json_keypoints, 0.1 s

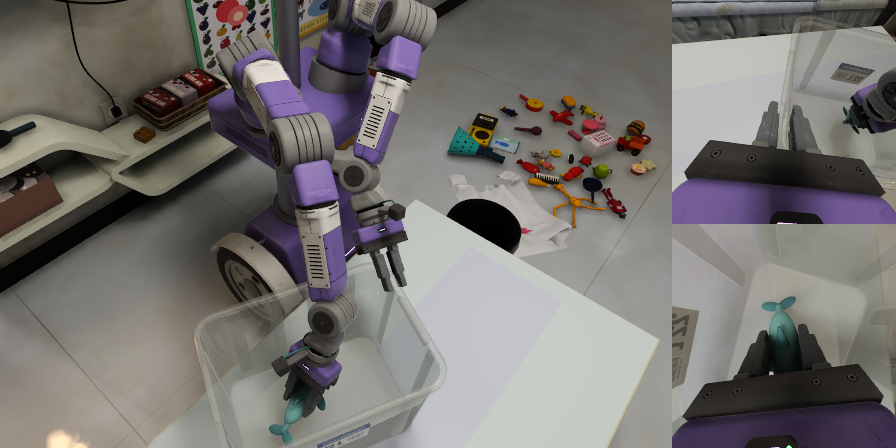R 485 -520 98, 0 -43 -90, -100 0 0, 40. L 507 -265 246, 71 -34 -61, -43 -90 0, 19. Camera 794 -792 1069, -43 51 -74, 75 66 2
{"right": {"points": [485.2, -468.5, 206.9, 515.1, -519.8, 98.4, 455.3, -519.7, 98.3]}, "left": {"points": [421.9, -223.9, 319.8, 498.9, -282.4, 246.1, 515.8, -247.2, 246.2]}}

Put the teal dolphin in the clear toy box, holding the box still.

{"right": {"points": [485.0, -472.2, 168.4, 514.2, -520.9, 58.8, 456.3, -520.9, 58.6]}, "left": {"points": [421.4, -224.3, 319.6, 500.1, -279.7, 246.1, 513.7, -251.6, 246.1]}}
